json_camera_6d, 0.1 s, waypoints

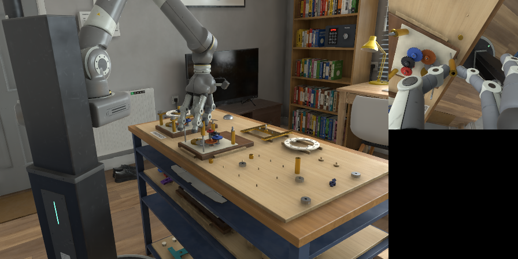R 31 -30 1119, 1 97 24, -56 21 -80, 9, tips 0 -18 175, 30 97 176, 0 14 177, -30 95 176. Base. Camera 461, -5 -95 -30
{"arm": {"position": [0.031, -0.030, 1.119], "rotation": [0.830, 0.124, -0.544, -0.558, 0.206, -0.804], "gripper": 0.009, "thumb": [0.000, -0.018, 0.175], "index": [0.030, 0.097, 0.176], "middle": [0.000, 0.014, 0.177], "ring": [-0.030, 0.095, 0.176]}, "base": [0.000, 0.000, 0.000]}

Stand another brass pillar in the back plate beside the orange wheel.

{"arm": {"position": [0.031, -0.020, 1.122], "rotation": [0.834, 0.123, -0.537, -0.551, 0.212, -0.807], "gripper": 0.000, "thumb": [0.000, -0.006, 0.170], "index": [0.030, 0.098, 0.176], "middle": [0.000, -0.006, 0.168], "ring": [-0.030, 0.095, 0.177]}, "base": [0.000, 0.000, 0.000]}
